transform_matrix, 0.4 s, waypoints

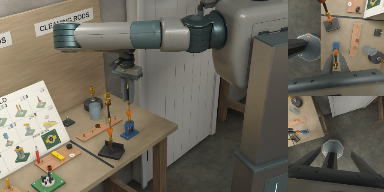R 362 -28 456, 0 0 -100, 0 -100 0, 128. L 398 374 191, 0 0 -100, 80 60 0, 22. Base. Camera -1003 885 1032, 81 -34 -48, -40 -92 -2
right matrix: 1.000 0.000 -0.002 0.362 0.000 -1.000 -0.002 -0.028 -0.002 0.002 -1.000 0.456; gripper: 0.128
left matrix: -0.604 0.797 0.001 0.398 0.797 0.604 -0.001 0.374 -0.001 0.000 -1.000 0.191; gripper: 0.022
base: 0.000 0.000 0.000

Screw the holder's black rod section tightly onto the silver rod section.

left matrix: -0.991 0.133 0.000 0.398 0.133 0.991 -0.003 0.374 0.000 -0.003 -1.000 0.190
